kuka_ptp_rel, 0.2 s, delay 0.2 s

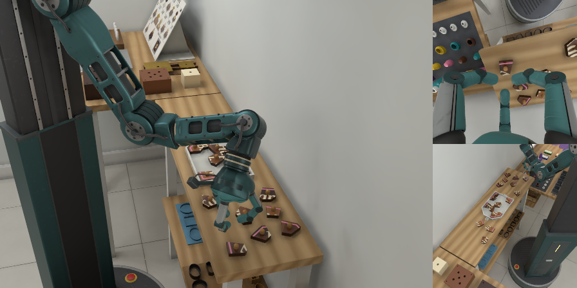R joints -27 24 82 -42 -109 -93, 485 131 100, 0 0 -100, -28 96 0, 27, tips 0 -22 136, 19 11 136, -19 11 136. Torso joints 812. Base. Camera 1023 -497 856, -58 61 -54, 71 70 3

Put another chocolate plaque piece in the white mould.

PTP_REL {A1 -0.07, A2 0.62, A3 -6.81, A4 0.85, A5 4.71, A6 4.11}
GRIP(27.0)
